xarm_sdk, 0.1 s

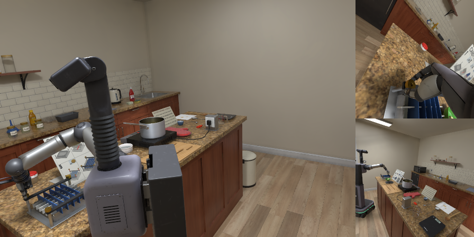R 525 -386 93, 0 -1 -100, 32 -95 1, 9, tips 12 23 104, 14 53 105, 5 38 53, -8 36 47. Base. Camera -100 666 657, -8 -96 -26, -99 11 -8
arm.set_servo_cartesian([524.8, -385.9, 92.7, 179.5, -0.1, 18.5])
arm.set_gripper_position(99)
arm.move_thumb(12.4, 23.3, 104.4)
arm.move_index(13.7, 52.9, 105.0)
arm.move_middle(5.1, 37.6, 52.9)
arm.move_ring(-8.1, 35.7, 47.3)
base.move(0.0, 0.0, 0.0)

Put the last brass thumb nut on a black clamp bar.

arm.set_servo_cartesian([525.9, -386.9, 92.0, 179.1, 0.4, -5.0])
arm.set_gripper_position(0)
arm.move_thumb(16.1, 40.9, 99.1)
arm.move_index(15.8, 36.4, 99.1)
arm.move_middle(5.0, 37.1, 53.6)
arm.move_ring(-8.1, 35.3, 47.6)
base.move(-0.1, -0.1, 0.0)
